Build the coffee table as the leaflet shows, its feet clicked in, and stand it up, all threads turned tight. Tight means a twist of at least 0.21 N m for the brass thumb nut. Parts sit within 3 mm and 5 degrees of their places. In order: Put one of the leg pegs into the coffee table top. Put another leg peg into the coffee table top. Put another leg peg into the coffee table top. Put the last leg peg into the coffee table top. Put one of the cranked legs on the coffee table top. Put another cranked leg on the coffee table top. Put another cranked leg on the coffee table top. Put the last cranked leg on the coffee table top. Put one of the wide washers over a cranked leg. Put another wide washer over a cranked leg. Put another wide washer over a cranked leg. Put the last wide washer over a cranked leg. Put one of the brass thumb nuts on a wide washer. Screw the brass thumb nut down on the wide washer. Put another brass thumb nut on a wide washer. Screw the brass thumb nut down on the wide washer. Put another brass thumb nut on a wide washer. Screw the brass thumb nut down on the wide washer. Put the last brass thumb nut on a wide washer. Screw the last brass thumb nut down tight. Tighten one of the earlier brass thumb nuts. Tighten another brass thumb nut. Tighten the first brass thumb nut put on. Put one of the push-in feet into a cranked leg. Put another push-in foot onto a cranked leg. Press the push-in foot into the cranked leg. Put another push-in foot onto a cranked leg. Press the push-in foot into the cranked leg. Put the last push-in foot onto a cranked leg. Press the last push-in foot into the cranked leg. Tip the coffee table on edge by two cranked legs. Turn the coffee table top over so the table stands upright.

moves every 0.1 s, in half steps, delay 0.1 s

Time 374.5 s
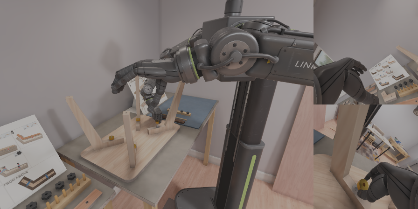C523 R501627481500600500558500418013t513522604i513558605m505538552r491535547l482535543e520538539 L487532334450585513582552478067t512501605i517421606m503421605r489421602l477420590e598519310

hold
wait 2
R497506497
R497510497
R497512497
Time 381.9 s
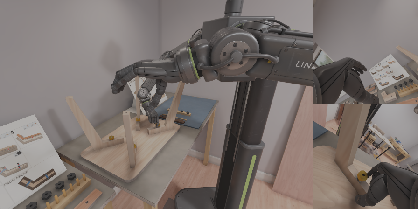C523 R495633483500600500558500419032t513510604i512573605m505537562r491533556l482533550e518543535 L487532334450585513582552478067t512501605i517421606m503421605r489421602l477420590e598519310

R487502512i501492500
R491502514i502492500
R495504515500500500500
R497504514
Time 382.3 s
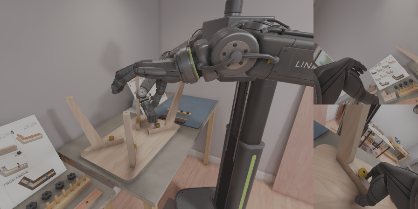C523 R493633485500600500558500419030t513510604i511568605m505537562r491533556l482533550e518543535 L487532334450585513582552478067t512501605i517421606m503421605r489421602l477420590e598519310

R499504514
R501504515i502499501
R505504515
R507504514i502501501
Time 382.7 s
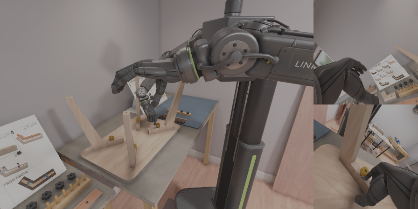C523 R492633488500600500558500418028t513510604i513564605m505537562r491533556l482533550e519542537 L487532334450585513582552478067t512501605i517421606m503421605r489421602l477420590e598519310

R508504512i501503500
R508504510i501504500
R511504506i501505500e514484521
R513504505i501505500
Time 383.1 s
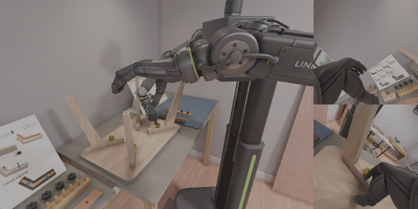C523 R494633490500600500558500418028t513510604i513564605m505537562r491533556l482533550e520542538 L487532334450585513582552478067t512501605i517421606m503421605r489421602l477420590e598519310

R514504503i500506500
R516504501i500507500
R516504499
R515504495i500507500
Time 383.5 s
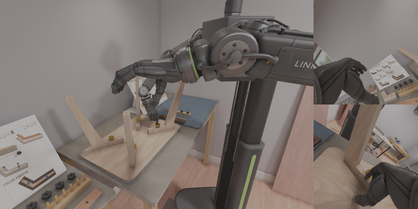C523 R496633491500600500558500418028t513510604i514565605m505537562r491533556l482533550e521541539 L487532334450585513582552478067t512501605i517421606m503421605r489421602l477420590e598518310

R514504493i499508500
R514504491
R512504490i499508500
R511504488i499508500
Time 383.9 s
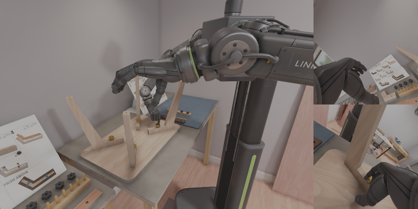C523 R498633491500600500558500419029t513510604i514567605m505537562r491533556l482533550e522541540 L487532334450585513582552478067t512501605i517421606m503421605r489421602l477420590e598518310

R507504485i498507499
R506502483i498506499
R504502482
R502502482
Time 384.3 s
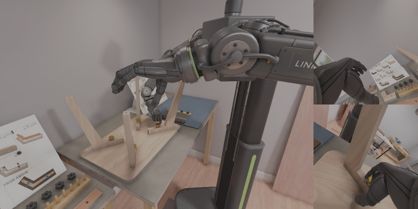C523 R500633489500600500558500419031t513510604i513570605m505537562r491533556l482533550e522541540 L487532334450585513582552478067t512501605i517421606m503421605r489421602l477420590e598518310

R500502482i498503500
R498502481i498502500
R496502483i498500500
R491502484i499499500
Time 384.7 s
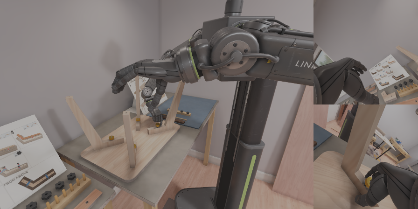C523 R501633487500600500558500419032t513510604i512573605m505537562r491533556l482533550e522541540 L487532334450585513582552478067t512501605i517421606m503421605r489421602l477420590e598518310

R489502483i499498500
R487504485i499497500
R487504485i499496500
R486502489
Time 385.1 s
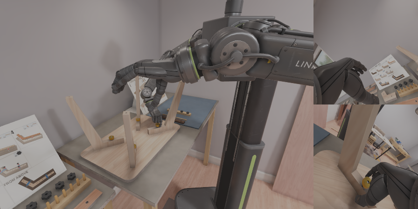C523 R500633484500600500558500419032t513510604i512573605m505537562r491533556l482533550e521542538 L487532334450585513582552478067t512501605i517421606m503421605r489421602l477420590e598518310

R484502490i500495500
R481502492i500495500
R481504494i500494500
R482504498i500493500
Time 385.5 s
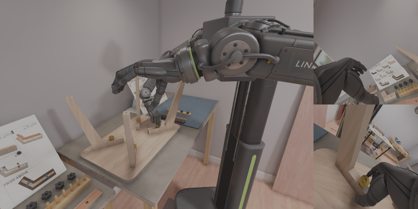C523 R498633483500600500558500419032t513510604i512572605m505537562r491533556l482533550e519543536 L487532334450585513582552478067t512501605i517421606m503421605r489421602l477420590e598518310

R481504502
R483502504i501493499
R483502504i501492499
R486504507
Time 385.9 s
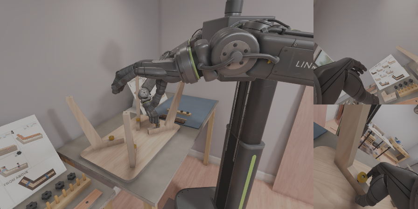C523 R496633483500600500558500419031t513510604i512571605m505537562r491533556l482533550e518543536 L487532334450585513582552478067t512501605i517421606m503421605r489421602l477420590e598518310

R488504510i501492500
R489504512
R489502512i502493500
R493504515i502494500
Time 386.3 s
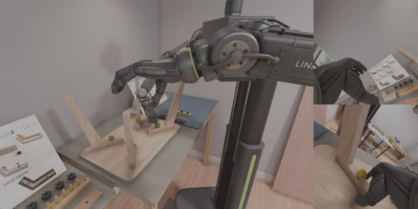C523 R494633484500600500558500419030t513510604i511568605m505537562r491533556l482533550e518543535 L487532334450585513582552478067t512501605i517421606m503421605r489421602l477420590e598518310

R495504515
R499504516i502497500
R499504514i502499501
R501504515i502500501
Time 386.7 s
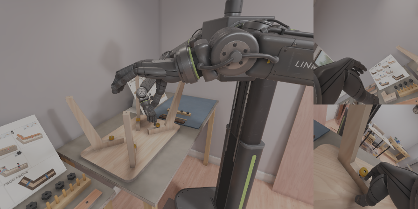C523 R492633486500600500558500418028t513510604i512564605m505537562r491533556l482533550e519543536 L487532334450585513582552478067t512501605i517421606m503421605r489421602l477420590e598518310

R505504513i501502501
R508504512e513484523
R510504512i501504500
R510504510
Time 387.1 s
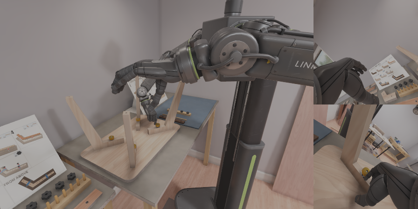C523 R493633489500600500558500418028t513510604i513564606m505537562r491533556l482533550e519542537 L487532334450585513582552478067t512501605i517421606m503421605r489421602l477420590e598519310

R511504506i501505500
R513504505i500505500
R514504503i500506500
R514504501i500506500
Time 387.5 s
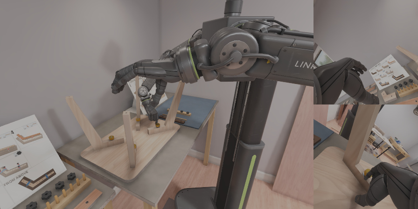C523 R495633491500600500558500418028t513510604i513565606m505537562r491533556l482533550e521541539 L487532334450585513582552478067t512501605i517421606m503421605r489421602l477420590e598519310

R515504497i500507499
R513504495
R514504493i499507500
R514504491i499508500
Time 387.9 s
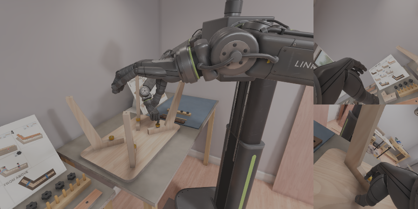C523 R497633491500600500558500419029t513510604i514566605m505537562r491533556l482533550e521541540 L487532334450585513582552478067t512501605i517421606m503421605r489421602l477420590e598519310

R513504488
R509504488
R505502485
R504502482i498505500
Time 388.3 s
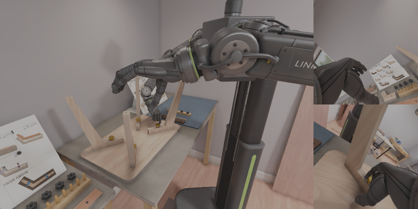C523 R500633490500600500558500419030t513510604i513569605m505537562r491533556l482533550e522541540 L487532334450585513582552478067t512501605i517421606m503421605r489421602l477420590e598519310

R504502482
R502502482
R498502481
R496502481i498502500
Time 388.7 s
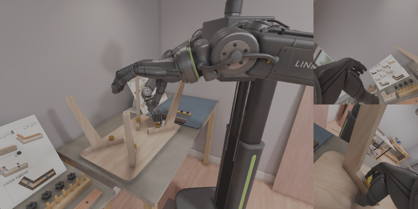C523 R501633488500600500558500419032t513510604i513572605m505537562r491533556l482533550e522541540 L487532334450585513582552478067t512501605i517421606m503421605r489421602l477420590e598519310

R494502482i499500500
R491504484i499499500
R489504485i499497500
R488504487i500496500
